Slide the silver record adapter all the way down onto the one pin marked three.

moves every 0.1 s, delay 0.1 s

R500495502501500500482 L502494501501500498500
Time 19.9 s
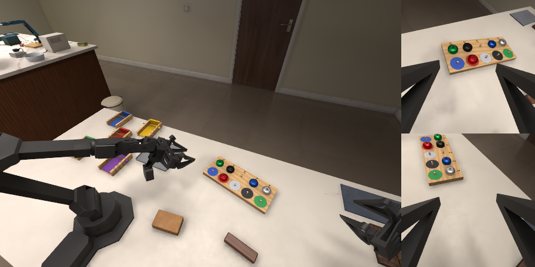C542 R603624309465557574587491549066 L488625361577557529546482413066

R496495507
R489495515
R479498526500499499500
R470503534498498498500
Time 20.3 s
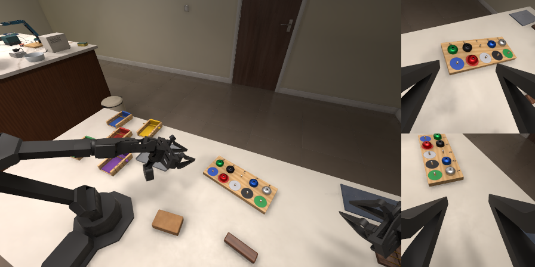C542 R601625311465558573587491549048 L488624361577556529546482413066

R464509540495497497500
R460513543494496497500
R458517545493496497500
R458520544493496496500
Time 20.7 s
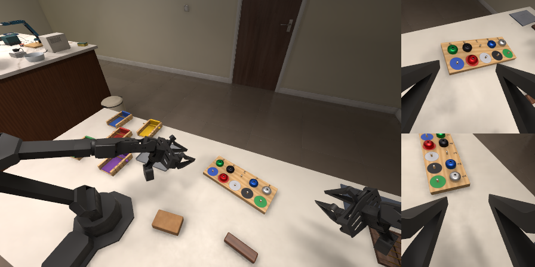C542 R591630322464565568585493552048 L488624361577556529546482413066

R459524543492496497500
R460527542492496496500
R463530541492496497500
R465533539492497497500
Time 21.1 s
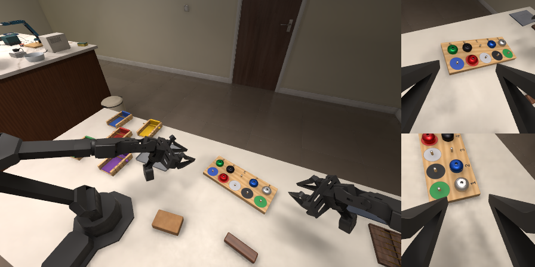C542 R578640335465573558583496555048 L488624361577556529546482413066

R470532535494497498500
R476528529495498499500
R482521522496498499500
R487513516
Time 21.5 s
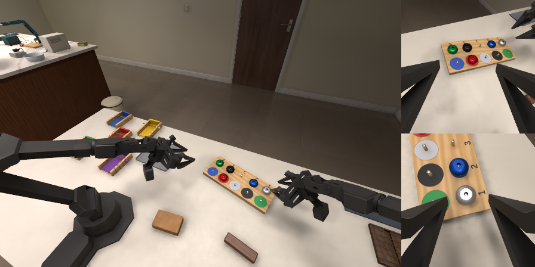C542 R570652345466579551582499558048 L488624361577556529546482413066

R491505510
hold
R495495505
hold
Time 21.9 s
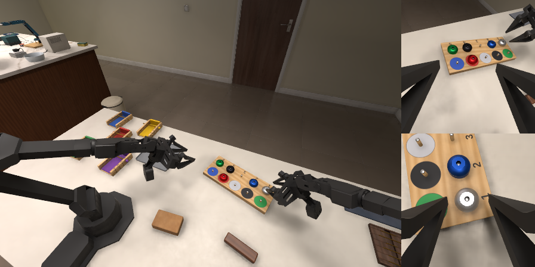C542 R568656347466581548581500558048 L488624361577556529546482413066

hold
R495495506501502503500
R494498508500507506500
R494504509500509507500
R494508510500509507500
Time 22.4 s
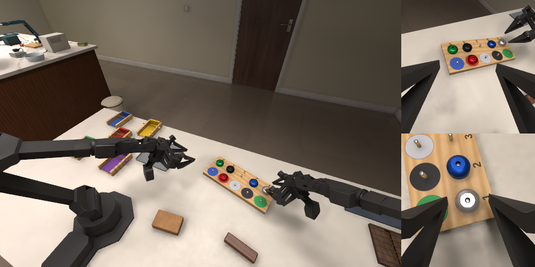C542 R568657348466581548583503555048 L488624361577556529546482413066

R494510509500506504500
R495510507
R495506506
R495503507
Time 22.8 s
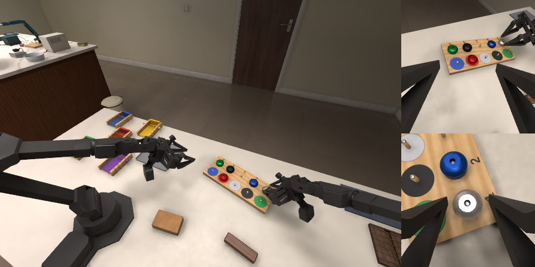C542 R567663349466580549587507549048 L488624361577556529546482413066

R495499506
hold
R496494505
hold
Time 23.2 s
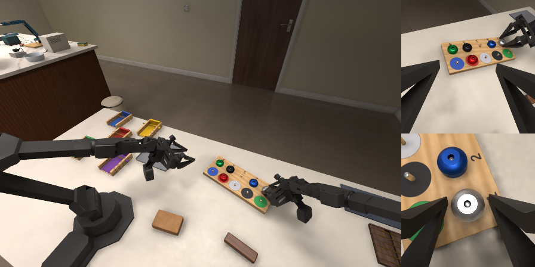C542 R567665349466580549587507549048 L488624361577556529546482413066

hold
R498491503503500502500
R499489501504502503460
R500488500504502503460
R500487500503502503460
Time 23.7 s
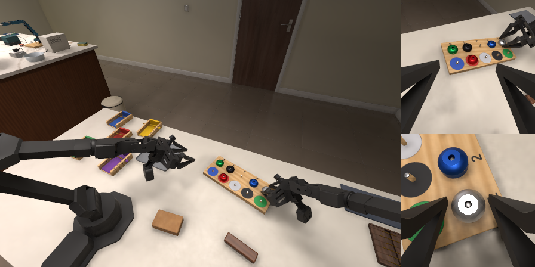C542 R567665349466580550587507549044 L488624361577556529546482413066

R499486501503501502461
hold
R498483503
R496478505504500502500
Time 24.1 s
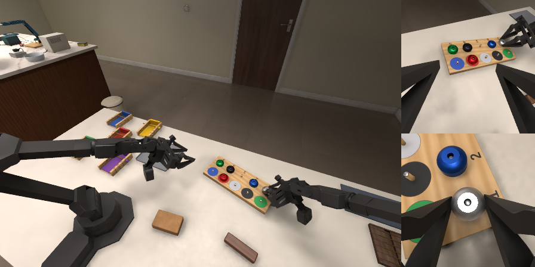C542 R567665349466579550588508548037 L488624361577556529546482413066

R496472505
R495466506
R492465507504498502500
R488469510503496501500
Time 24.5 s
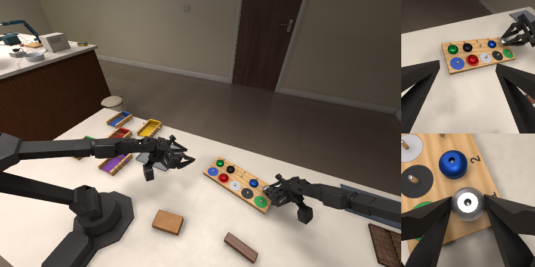C542 R567663349466580550588508547037 L488625361577556529546482413066

R479472517502494500500
R469473525502492500500
R460480530502491501500
R456486532502490501500
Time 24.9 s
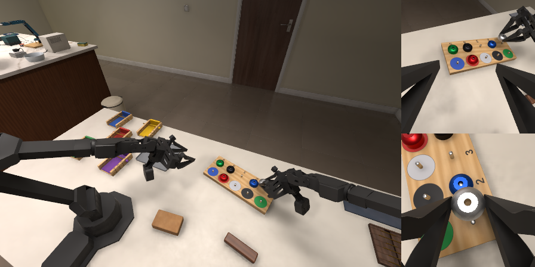C542 R561657354463580548585507552037 L488625361577556529546482413066

R457491532502490501500
R461494529502492502500
R469498524502493502500
R477500519502495502500
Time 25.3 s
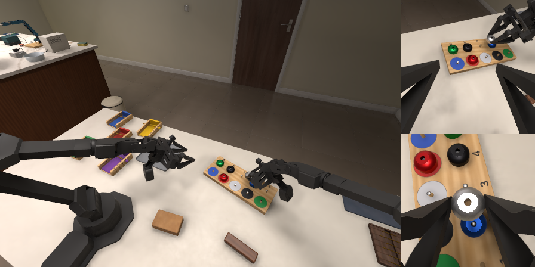C542 R549657362459580544579507561037 L488625361577556529546482413066

R484500514
R490499511
R493496508
hold
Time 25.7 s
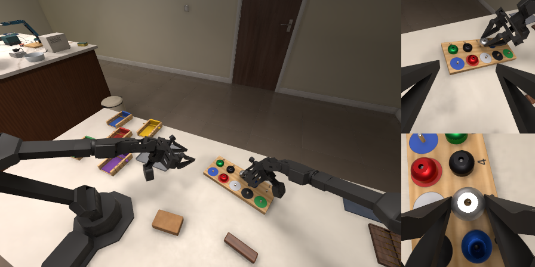C542 R545660366457580543577508563037 L488625361577556529546482413066

hold
R496490505
hold
R497493504503500502500
R499497504
R500499503
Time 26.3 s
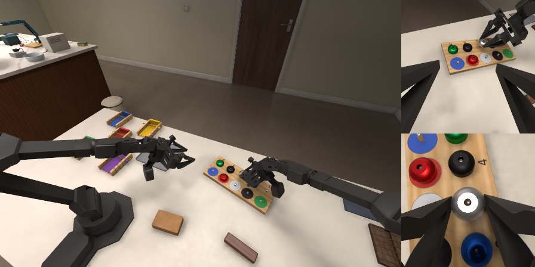C542 R545660367457580543577508564037 L488625361577556529546482413066

R501500502502501502500
hold
hold
hold
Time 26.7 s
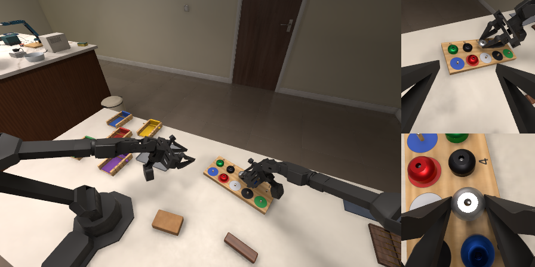C542 R545662367456578544577508564037 L488625361577556529546482413066

R500492504502500501500
R499490505503500501500
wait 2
R499492505502501502500
R499494504
R498495505503501502500
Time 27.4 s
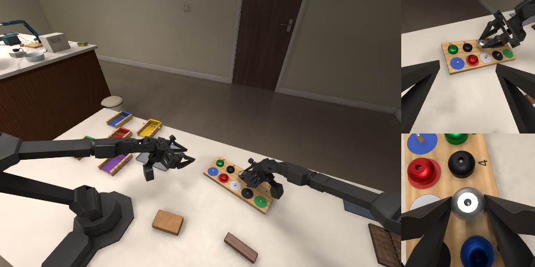C542 R545662367455578544577508564037 L488625361577556529546482413066

R499497506
hold
R499496504502500501500
hold
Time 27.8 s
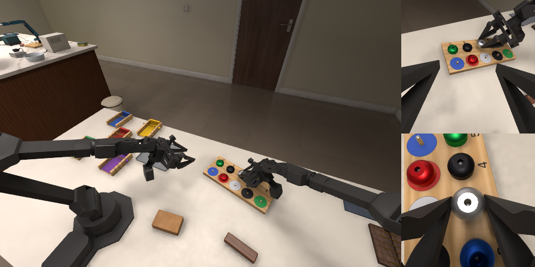C542 R544662368455577546577507563037 L488625361577556529546482413066

hold
R500484504502500501500
R500473504504500502500
R500470504
hold
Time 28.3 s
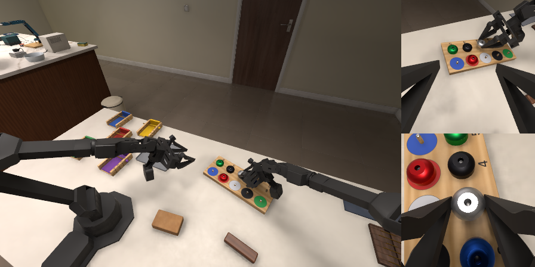C542 R544662368455577545577507564037 L488625361577556529546482413066

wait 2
R500484505503500501500
R500493504501500501500
R501497503501501501500
R501500502501501501500
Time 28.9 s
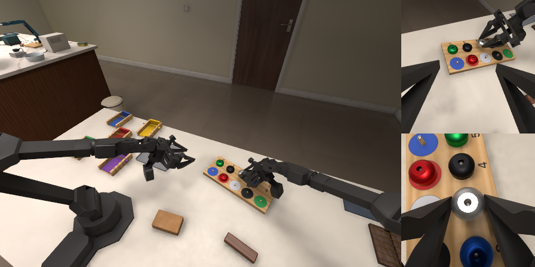C542 R545661367455577545576507564037 L488625361577556529546482413066

R500499504
R498497506502501501500
R498496506
hold
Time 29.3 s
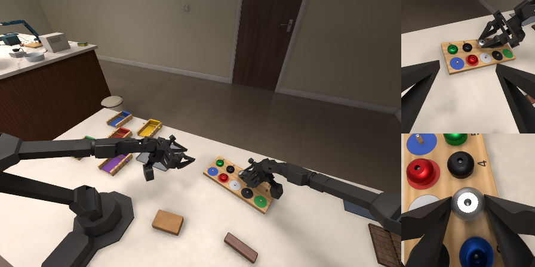C542 R545662368455577545577507564037 L488625361577556529546482413066

R499493506502500501500
R499491506
hold
R499490506
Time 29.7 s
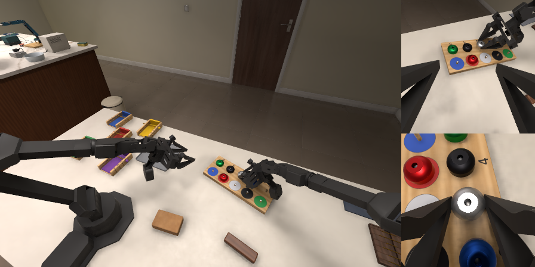C542 R544663368455577545577507564037 L488625361577556529546482413066

R499493505
R500496504502500501500
R501500503501500501500
R502504501500501500500
R502504501
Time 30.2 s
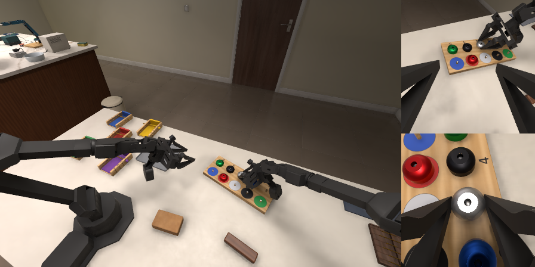C542 R544664368455577545576507564037 L488625361577556529546482413066

hold
hold
R502501500500501500510
hold
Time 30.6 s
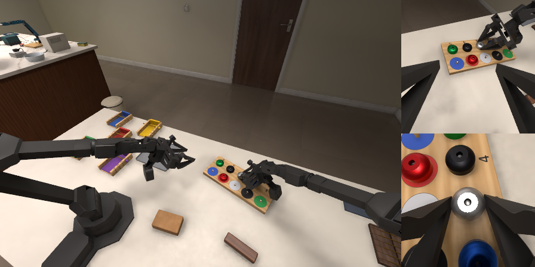C542 R544665368455577545577507564037 L488625361577556529546482413066

hold
R502501500500500500500
R501492502502500501500
R500475505505500502500
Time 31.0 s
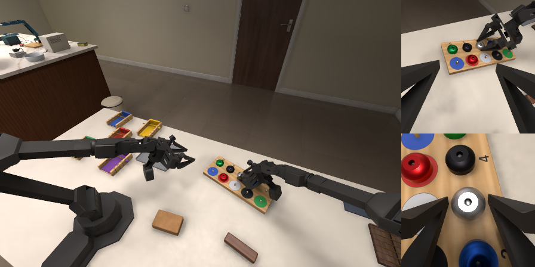C542 R544665368455577545577507564046 L488625361577556529546482413066

R502463504506500503500
R506456498505500502500
R509445493504500502519
R512437490
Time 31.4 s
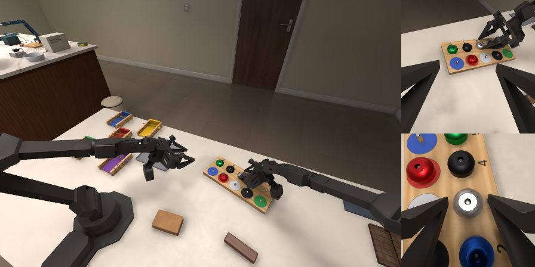C542 R545661367455576546577507564047 L488625361577556529546482413066

R512429491
R511424493505501502500
R509429495
R507440497
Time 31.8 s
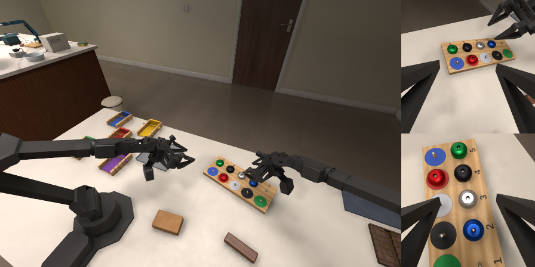C542 R549645363455576546577507563066 L488625361577556529546482413066

R504453499
hold
R502471503505500503500
R501474503
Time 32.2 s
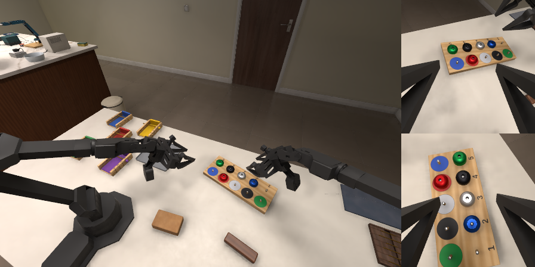C542 R550638362455576546577506563066 L488625361577556529546482413066

hold
hold
hold
hold
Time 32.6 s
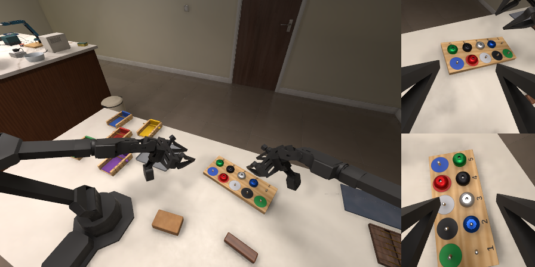C542 R550637362455576547577507564066 L488625361577556529546482413066

hold
hold
hold
hold
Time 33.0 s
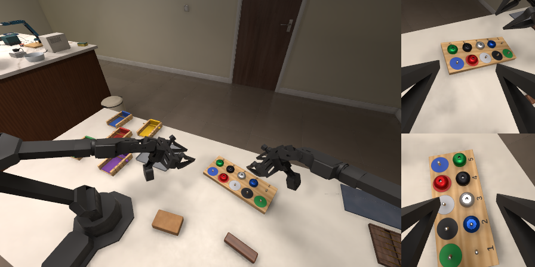C542 R550637362455576547577507564066 L488625361577556529546482413066

hold
hold
hold
hold
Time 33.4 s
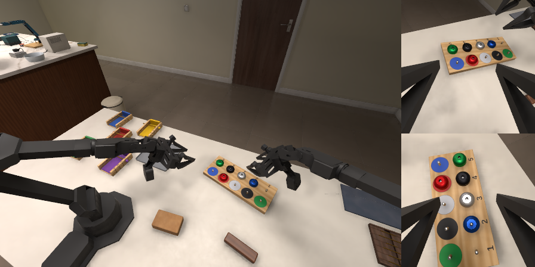C542 R550637362455576547577507564066 L488625361577556529546482413066

done
